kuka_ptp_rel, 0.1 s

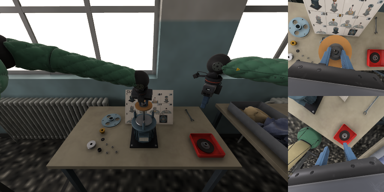R joints 116 65 -107 122 -78 90 6, 634 -328 372, 0 0 -100, 77 -64 0, 46. L joints 114 31 -112 119 78 -66 -99, 716 1 320, 42 -8 -91, -18 -98 0, 32. Torso joints 680. Base. Head 0 30. Camera 154 -3 704, 86 0 -51, 0 -100 0

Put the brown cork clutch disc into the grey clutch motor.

L: PTP_REL {A1 -0.17, A2 -0.07, A3 -0.07, A4 -0.16, A5 -0.15, A6 0.08, A7 -0.03}
L: GRIP(21.6)
